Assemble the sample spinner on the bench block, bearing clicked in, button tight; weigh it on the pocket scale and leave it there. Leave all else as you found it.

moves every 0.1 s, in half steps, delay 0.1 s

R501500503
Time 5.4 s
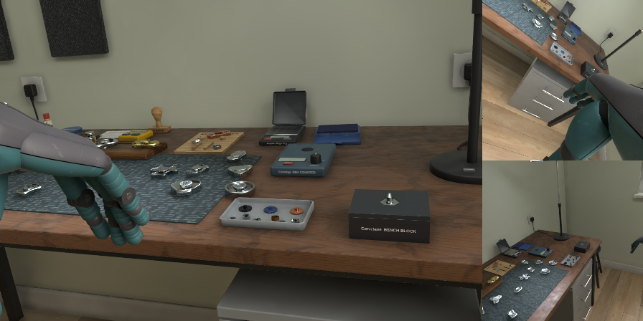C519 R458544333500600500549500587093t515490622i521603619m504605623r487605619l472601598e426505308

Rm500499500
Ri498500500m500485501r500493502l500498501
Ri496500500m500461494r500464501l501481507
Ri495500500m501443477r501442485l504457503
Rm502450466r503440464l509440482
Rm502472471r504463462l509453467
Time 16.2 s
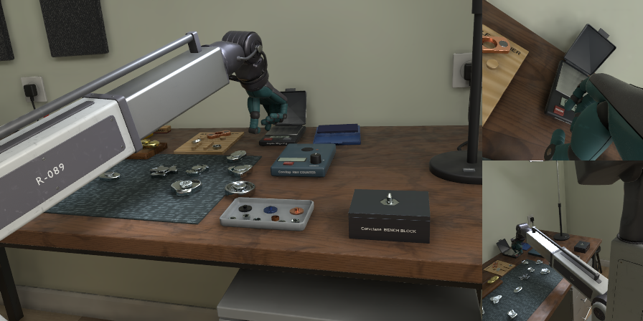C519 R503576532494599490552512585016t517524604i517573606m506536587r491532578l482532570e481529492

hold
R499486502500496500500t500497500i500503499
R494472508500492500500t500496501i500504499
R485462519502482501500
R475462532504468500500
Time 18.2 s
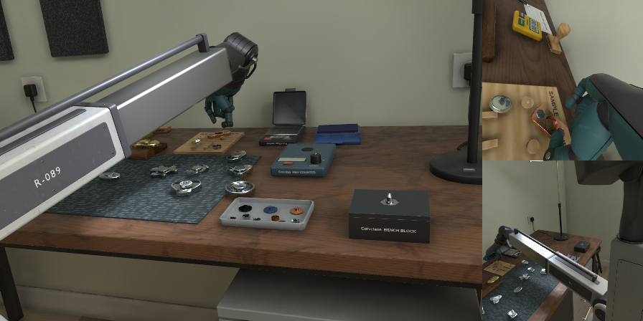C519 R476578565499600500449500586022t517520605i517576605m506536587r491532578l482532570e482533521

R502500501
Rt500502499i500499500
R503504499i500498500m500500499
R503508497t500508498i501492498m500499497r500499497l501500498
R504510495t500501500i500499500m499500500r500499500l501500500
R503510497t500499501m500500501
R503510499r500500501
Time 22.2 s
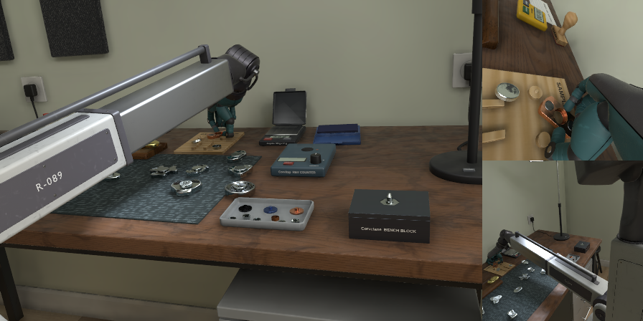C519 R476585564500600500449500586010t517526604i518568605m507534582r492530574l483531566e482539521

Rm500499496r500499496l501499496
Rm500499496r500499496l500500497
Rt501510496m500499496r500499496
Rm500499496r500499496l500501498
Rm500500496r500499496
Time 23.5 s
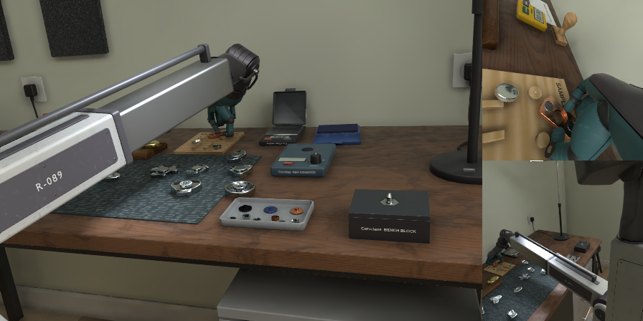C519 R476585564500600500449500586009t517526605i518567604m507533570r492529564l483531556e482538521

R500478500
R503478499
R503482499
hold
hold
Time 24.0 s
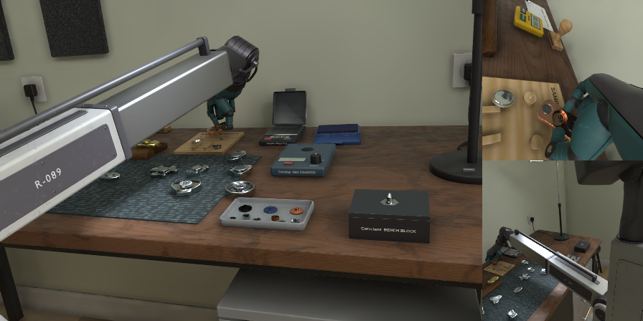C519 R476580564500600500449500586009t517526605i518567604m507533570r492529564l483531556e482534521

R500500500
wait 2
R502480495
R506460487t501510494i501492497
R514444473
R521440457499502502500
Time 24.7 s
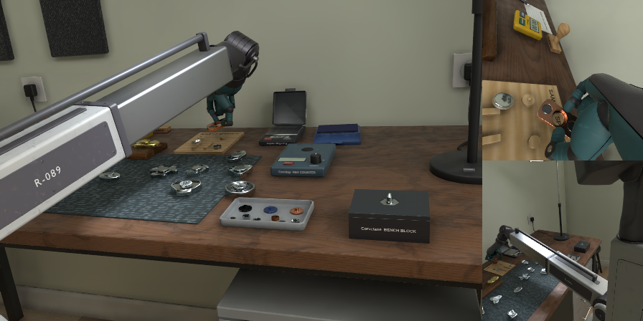C519 R477576563500600500449500586009t517526605i518567604m507533570r492529564l483531556e482531520

R530458437497508501500
R538480425497516501500
R541494418497522501500
R541498418495524502500
R539498417495526502500
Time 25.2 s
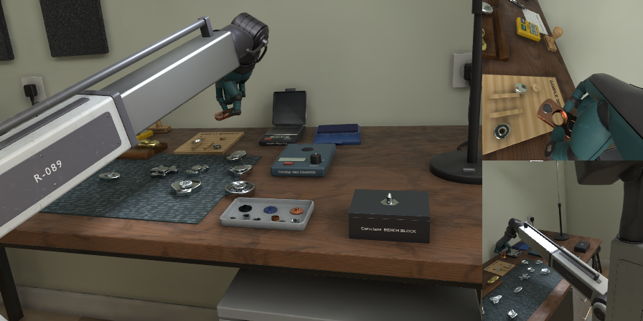C519 R485568547500600499458501591009t518526605i518567605m507533570r492529564l483531556e487523503

R539498417495528502500
R541500418495528502500
R541500418495530502500
R541500418497532503500
R541500418497532503500
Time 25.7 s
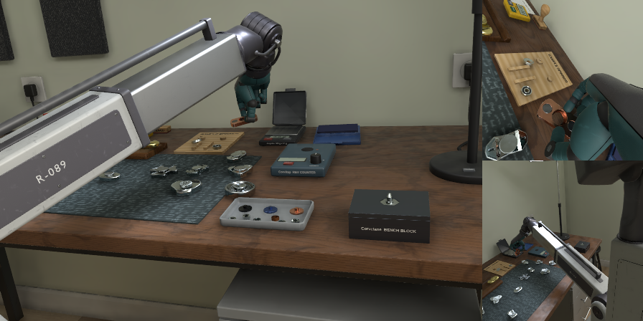C519 R495568525497600496483504598009t518526605i518567605m507533570r492529564l483531556e490523482

R539500419494532504500
R539500417494534504500
R541498418494536504500
R541498418497536503500
R541498418497536503500
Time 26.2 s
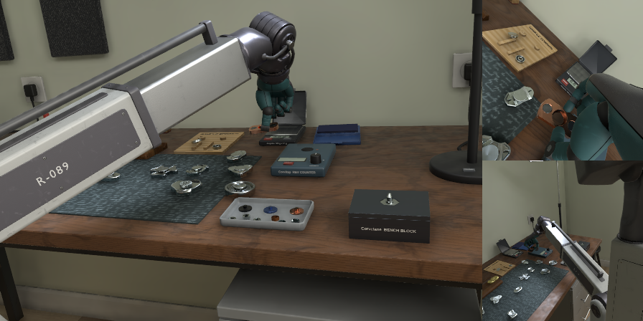C519 R506568502492599494514507599009t518526605i518567605m507533570r492529564l483531556e493523461

R541500418496536505500
R540500419496534505500
R541500418496534505500
R541500418498534505500
R541500418498534505500
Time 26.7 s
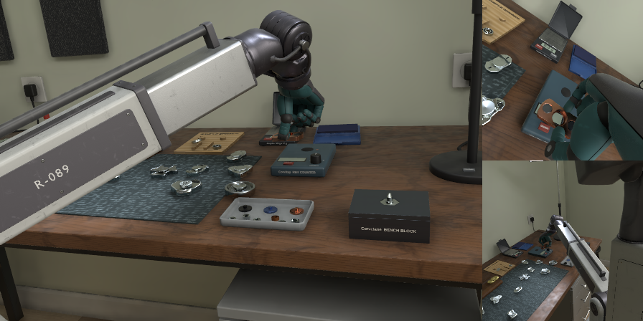C519 R517568481486599496545510589009t518526605i518567605m507533570r492529564l483531556e495523443

R539500417498534505500
R539500417497532503500
R541500418497532503500t499510494i501492497
R540500419498530504500
R541500418500530504500
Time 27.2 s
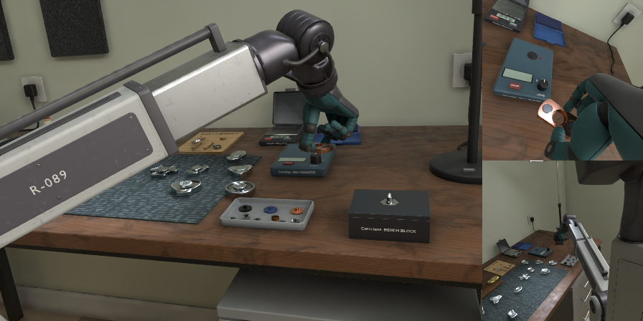C519 R526568460481598499567513573009t518526605i518567605m507533570r492529564l483531556e499523425

R539500419498528504500
R539498417498526504500
R539498419498524504500
R541500418499524502500
R540502419499520502500
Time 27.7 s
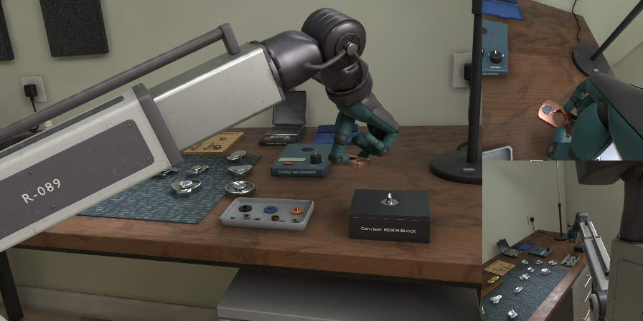C519 R538568436478597506584516552008t516527604i517568605m507533570r492529564l483531556e505523409

R536502424499512502500
R532504433
R523512453498502499500
R514518473
R507512490
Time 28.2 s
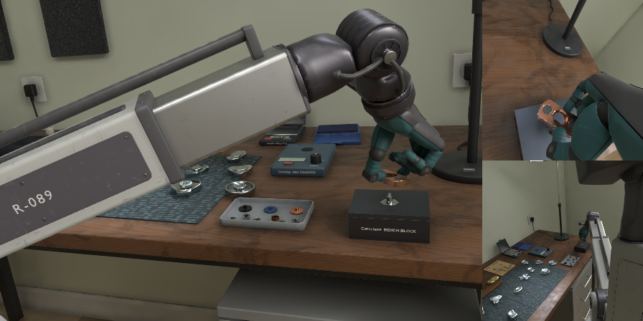C519 R546569419477597508589517543008t516527604i517568605m507533570r492529564l483531556e512524394

R503504499500500500500
hold
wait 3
R498498504
hold
R498500504
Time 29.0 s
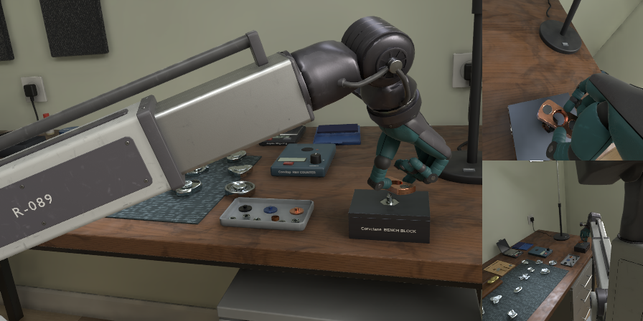C519 R548571416477597508589517542008t516527604i517568605m507533570r492529564l483531556e512525393

hold
hold
hold
R497502501503500499500
R497508501505500498500
R496510500508502497500t502509495
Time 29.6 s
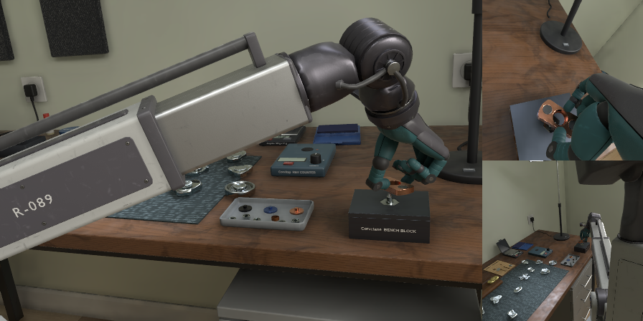C519 R547571417478597509589516543008t516527604i517568605m507533570r492529564l483531556e512525393

R497510501508502497500
R497510501
R499510502
R499510502
R501510503
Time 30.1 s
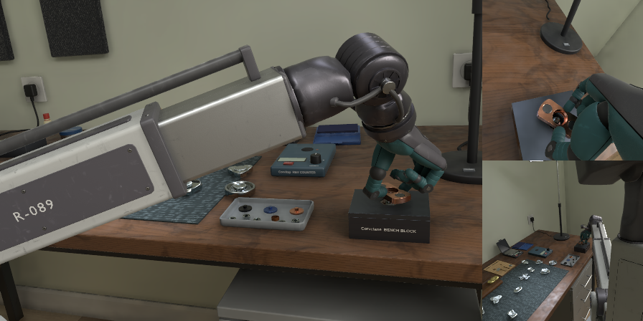C519 R546574417479597514589513543009t517527604i517568605m507533570r492529564l483531556e510529391

R501508503
hold
R499502502
R500502500
R500504500
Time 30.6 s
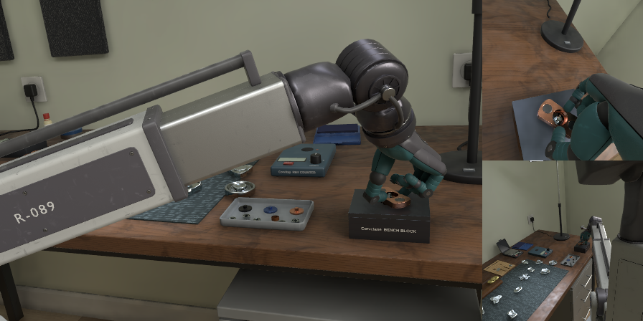C519 R546576417479597514589513543009t517527604i517568605m507533570r492529564l483531556e510531391

hold
R501502503
R501504503
R499506502
R501500503
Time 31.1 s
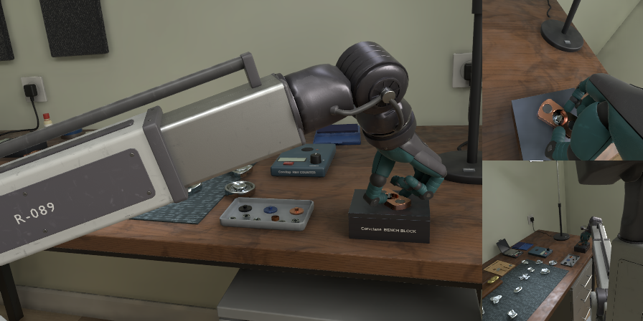C519 R546576417479597514590513543008t517527604i518568605m507533570r492529564l483531556e510531391

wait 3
R499500502
hold
Rt500507497i501494498
Rt500502499i500498499
Rt500499500i500501500r500501500
Rr500501500
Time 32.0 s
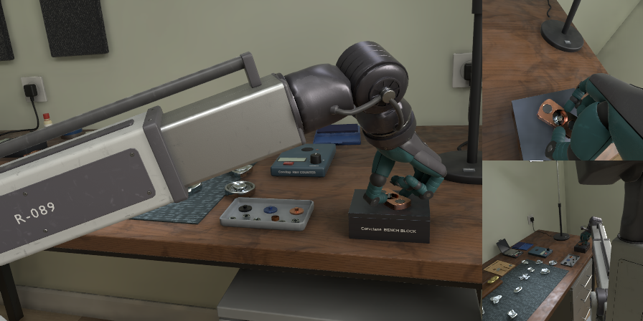C519 R546576417479597514589513543009t517527604i518568605m507533570r492529564l483531556e510531391

Rt500499500i500501500r500499500
Rt500498500i500501500r500499500
Rt499496500i499504500
Rt499495501i499507500m500501506r499500503l500500502
Ri499508501m500502511r499501506l499500508
Rm500502511l499500506
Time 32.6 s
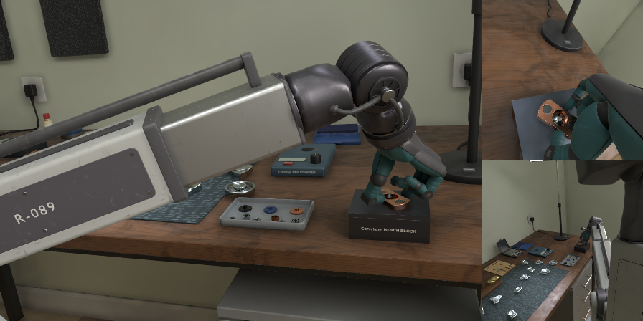C519 R546576417479597514589513543017t517521605i517573604m507533574r492528567l483531558e510531391

Ri499505501m500502509r499502508l499501509
Rm500502506l500501505
Rr500502504l500501504
Rr500501503l500501502
Rl500501502
R499498502t501502499i500500501m500500501l500500503
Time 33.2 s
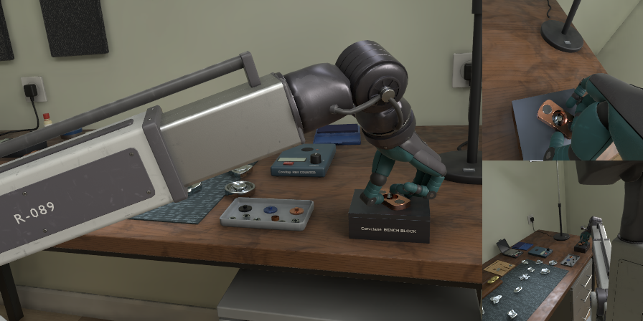C519 R546576417479597514590513543021t516520605i516577604m507536586r491531577l482532568e510531391

R497484507t501504499i501496501
R491468520
R477462542t500502499i500495500
R464468565498498499500t500502499i500498499m500500499r500500499
R452482582499498497500t500499500i500499500m499500500
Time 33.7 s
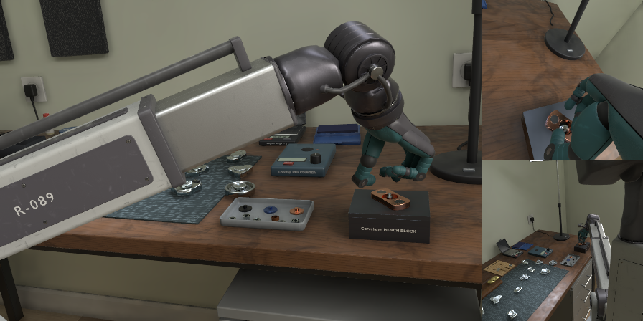C519 R543570423480597513590513543015t517524604i517572605m507536587r491531578l482532570e507526394

R449494589497498497500t500501500i500497499
R448498593497498497500t500504499i501494498m500499497r500499496l501500498
R448500593497496497500t500500499i500500501m500500501r499500500l500500501
R446500592497496497500t500499500i500502501m500501501r500500501
R446500592498496495500m500501502
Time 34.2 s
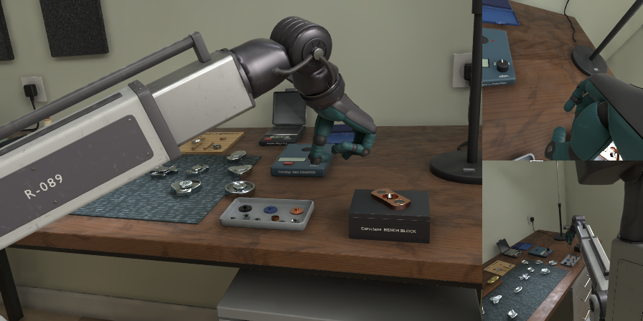C519 R529568446483598510589511545012t517526603i518569605m506536586r491531577l482532570e495524414

R448502593498496495500l501501501
R448502591498496495500
R448500593497496497500
R448500593498496495500
R448500591498496495500r500500499
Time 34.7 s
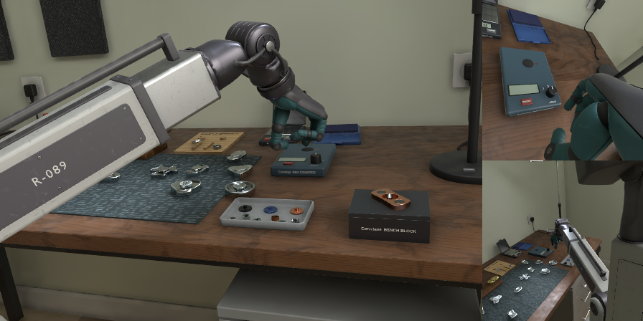C519 R515568470487599507588508547014t517525604i517571605m506536587r491531579l482532571e481525434

R447502590498496495500
R447502590498496495500
R448500591498496495500
R448500593498496495500
R448500591498496495500
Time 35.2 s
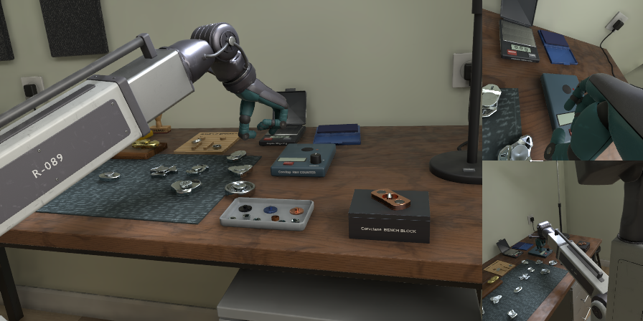C519 R501568494493600504586504550014t517525604i517571605m506536587r491531578l482532571e468525455

R448500591497496497500
R448500591497496497500
R447502590498496495500
R447502590500496496500
R450508587499498497500
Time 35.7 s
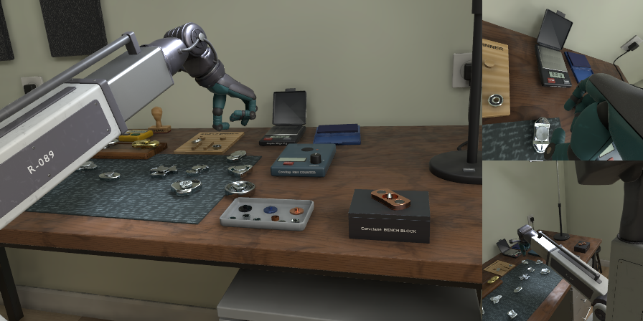C519 R487568517498600501585502553014t517525604i517571605m506536587r491531578l482532571e456525476

R454518583499498497500
R465534563499498497500
R477546542501498498500
R488546521
R494534508
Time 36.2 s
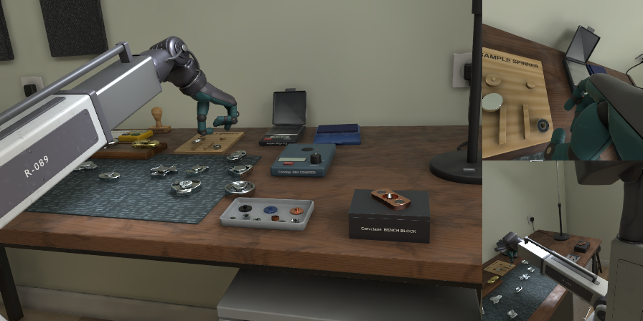C519 R477576534500600500584500554014t517525604i517571605m506536587r491531578l482532571e447531493

R498518504
hold
hold
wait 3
R503502497
hold
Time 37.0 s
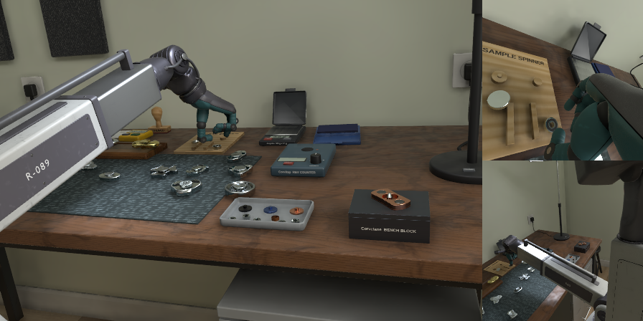C519 R476579535500600500584500554014t517525604i517571605m506536587r491531578l482532571e446534494

hold
hold
R499502502500496500500
R497506501500488500500
R497508503500484500500
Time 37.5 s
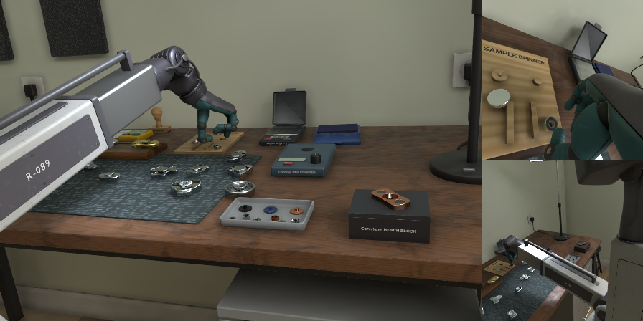C519 R476580535500600500583500556014t517525604i517571605m506536587r491531578l482532571e446535494

R498508504500482500500
R499510502500486500500
R500510500
R500510500
R502510501
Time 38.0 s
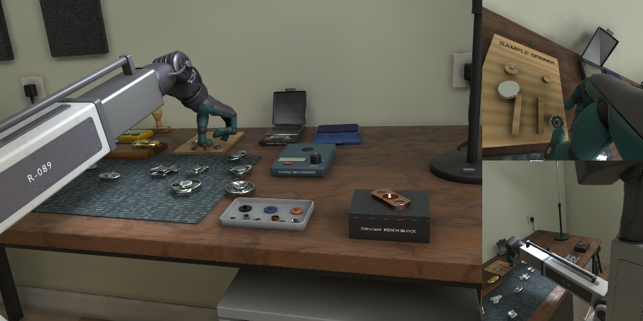C519 R476582535500600500576500565014t517525604i517571605m506536587r491531578l482532571e447537492

R502510501
R502508501
R500508500
hold
R503504499
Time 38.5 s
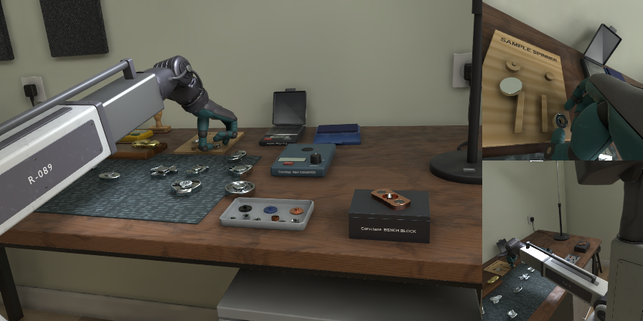C519 R476585535500600500576500565014t517525604i517571605m506536587r491531578l482532571e447539492

R503504499
R502504501
R502500501
hold
Ri499501500
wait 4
Rt500504500i500497500
Rt500505500i500495500
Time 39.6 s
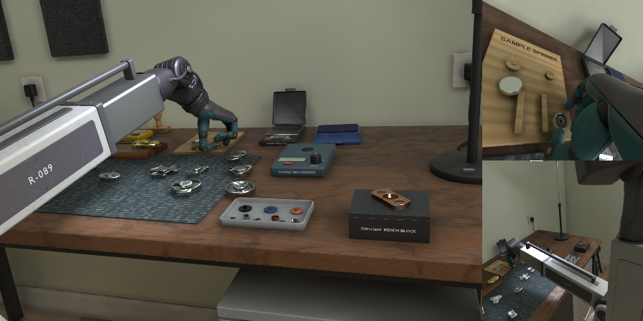C519 R476585535500600500576500565014t517525604i517572605m506536587r491531578l482532571e447539492

hold
Ri500495500
Ri500495499
Rt500502500i501495499
Rt500502500i501495499
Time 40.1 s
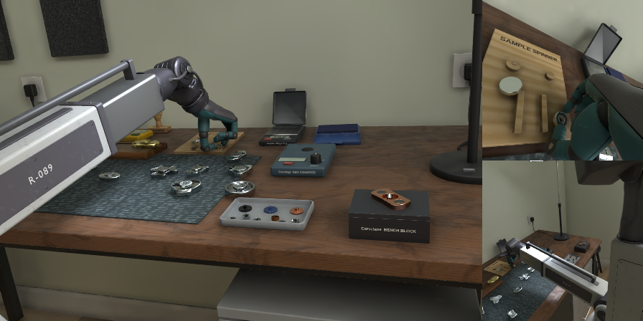C519 R476585535500600500576500565006t517530604i518565605m506536587r491531578l482532571e447539492

Rt500499500i500499500
R500502500t500501499i500498499m500499498r500499497l501500498
Rt501503498i501497498m500498496r500499496l501499496
Rt501504499i501496498m500498496r500499496
R502502501i501496498m500498496r500499496l501499496
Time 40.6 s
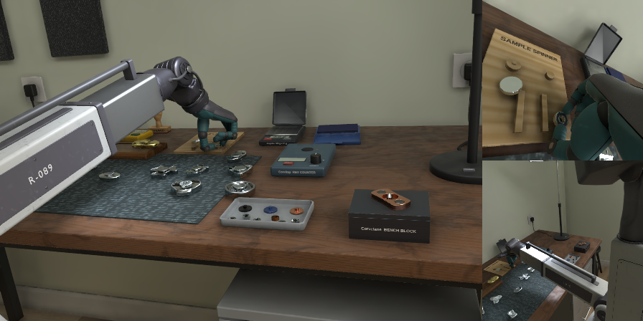C519 R476585535500600500576500565004t517530604i518563604m506535585r492531576l482532568e447539492

Rt500503499m500498496r500499496l502499496
R502504501m500499496r500499496
Ri500496499m500499496r500499496l501500496
R502502501m500499496r500499496
Rm500499496r500499496
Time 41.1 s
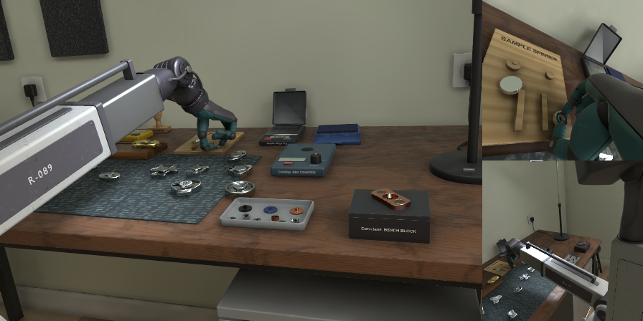C519 R476585535500600500576500565001t518531604i519562604m506533579r492529571l483530562e447539492

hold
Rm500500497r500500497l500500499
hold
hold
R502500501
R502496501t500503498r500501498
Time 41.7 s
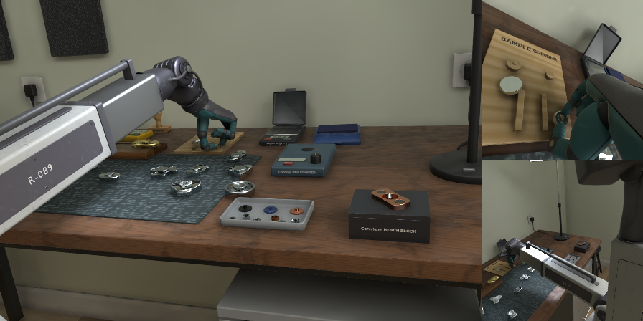C519 R476585535500600500576500565001t518532604i518562604m507532573r492529567l483531559e447539492

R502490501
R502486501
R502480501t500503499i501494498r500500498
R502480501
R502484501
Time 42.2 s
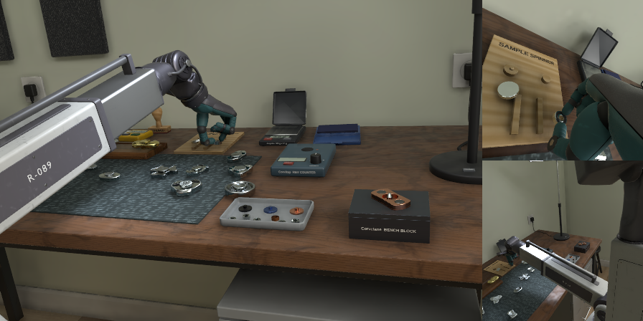C519 R476581535500600500576500565000t518533604i518562605m507532573r492529566l483531559e447536492

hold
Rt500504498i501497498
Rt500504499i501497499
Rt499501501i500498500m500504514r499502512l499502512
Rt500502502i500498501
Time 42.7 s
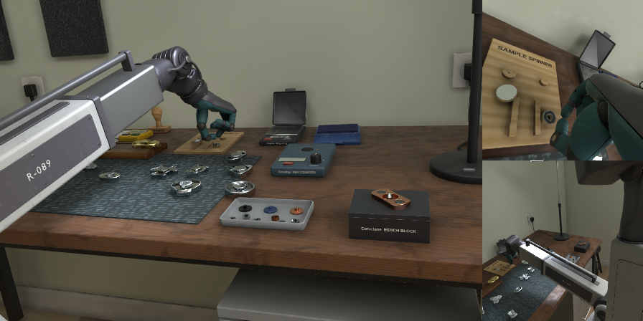C519 R476580535500600500576500565000t518538602i520555602m507532573r492529566l483531559e447535492

Rt500503501
R502500501500498500500t500498501i499506502l500501502
R501500503500492500500t500493500i498509502l501500501
R499500506500486500500t500490501i498511502
R499500506500476500500t499489500i498511501
